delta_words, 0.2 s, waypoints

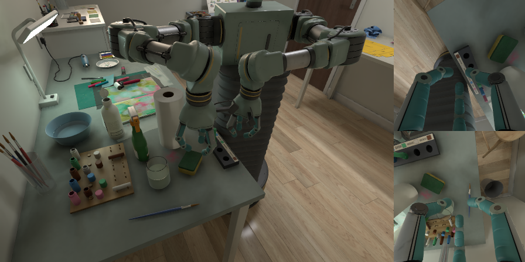R 4 424 442, 0 100 1, -34 1 -94, 36, tips 0 -26 147, 23 13 146, -22 13 146. L 147 482 572, -5 100 6, -89 -2 -46, 28, tips 0 22 147, 19 -11 147, -19 -11 146. Base. Camera 648, 0 64 77, 100 0 0

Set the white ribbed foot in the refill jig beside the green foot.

R left 4 up 4 away 7 tipaway 0 open 1t500501500i500499500m500500500 L left 4 up 3 away 7 tipnear 1 open 1i499501500m500500500 B498500499
